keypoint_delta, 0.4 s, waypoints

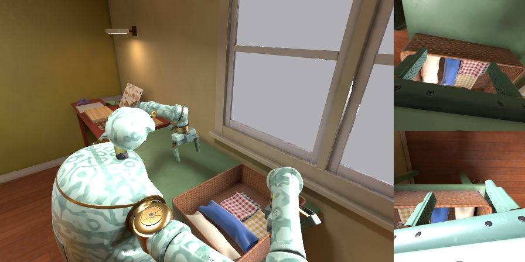R 248 581 431, 5 99 -16, -61 -10 -78, 89. L -45 548 893, 17 98 -8, 79 -9 60, 108. Base. Camera 819, 0 43 90, 100 0 0

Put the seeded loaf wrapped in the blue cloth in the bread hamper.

done
